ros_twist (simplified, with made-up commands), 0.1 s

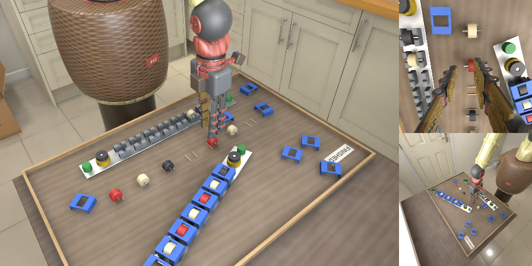R 566 -153 67, -1 0 -100, 97 -22 -1, 30. Base. Camera 940 -641 599, -48 57 -67, 78 63 -2

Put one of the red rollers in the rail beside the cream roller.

twist: {linear: {x: 0.033, y: -0.016, z: -0.010}, angular: {x: 0.00, y: 0.00, z: 0.00}}
gripper: {position: 0.030}
cmd_vel: {linear: {x: 0.000, y: 0.000}, angular: {z: 0.00}}
